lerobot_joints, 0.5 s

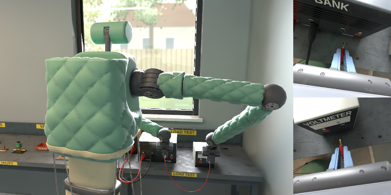R joints 57 87 -106 122 -151 32 -126, 496 -509 89, 44 11 -89, 24 -97 0, 10. L joints 63 3 -111 109 -145 95 -54, 478 -206 89, 44 9 -89, 20 -98 0, 10. Torso joints 897. Base. Camera -1013 -616 762, 93 34 -16, 35 -94 0
{"right_j1.pos": 57.4, "right_j2.pos": 87.5, "right_j3.pos": -105.9, "right_j4.pos": 122.4, "right_j5.pos": -150.9, "right_j6.pos": 31.6, "right_j7.pos": -125.5, "right_grip.pos": 9, "left_j1.pos": 63.0, "left_j2.pos": 3.3, "left_j3.pos": -111.0, "left_j4.pos": 108.8, "left_j5.pos": -145.1, "left_j6.pos": 95.4, "left_j7.pos": -53.6, "left_grip.pos": 9, "t1.pos": 896.7, "forward.pos": 0.0, "left.pos": 0.0, "turn_left.pos": 0.0}

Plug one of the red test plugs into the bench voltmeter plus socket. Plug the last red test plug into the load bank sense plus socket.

{"right_j1.pos": 58.1, "right_j2.pos": 81.7, "right_j3.pos": -108.2, "right_j4.pos": 121.4, "right_j5.pos": -156.2, "right_j6.pos": 34.7, "right_j7.pos": -118.3, "right_grip.pos": 0, "left_j1.pos": 62.4, "left_j2.pos": 0.8, "left_j3.pos": -110.9, "left_j4.pos": 101.6, "left_j5.pos": -144.9, "left_j6.pos": 91.6, "left_j7.pos": -56.1, "left_grip.pos": 0, "t1.pos": 896.2, "forward.pos": 0.0, "left.pos": 0.0, "turn_left.pos": 0.0}
